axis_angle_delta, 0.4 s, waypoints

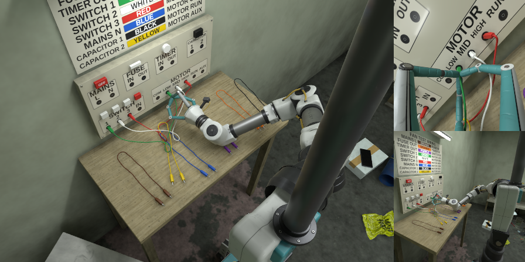R 730 -222 106, 100 0 -4, -4 -13 -99, 2, tips 0 -6 168, 7 4 168, -7 4 168. Base. Camera -17 295 1036, 44 -41 -80, -66 -75 1

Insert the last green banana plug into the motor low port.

position: 1.3 -0.3 0.1; gripper: 0.0; thumb: 0.0 0.4 -0.3; index: -0.6 -0.3 -0.3; middle: 0.5 -0.3 -0.3
base: 0.0 0.0 0.0
